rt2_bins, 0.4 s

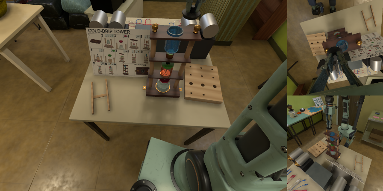R 473 150 496, 13 3 -99, -27 96 -1, 15. Base. Camera -16 156 696, 49 16 -86, 32 -95 0

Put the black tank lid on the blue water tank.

0 121 153 98 128 128 128 255 128 128 128
